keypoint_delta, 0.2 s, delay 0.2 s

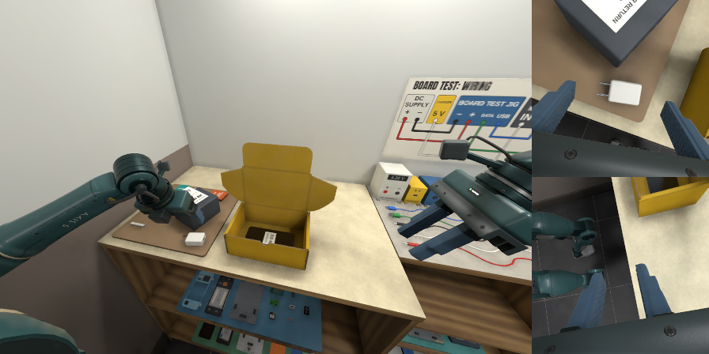R 247 243 200, -49 86 10, 22 1 98, 35. L -234 354 367, 2 92 40, 100 0 -6, 95. Base. Camera 469, 0 51 86, 100 0 0

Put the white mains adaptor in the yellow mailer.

L506551515496501504495501494 B500500500
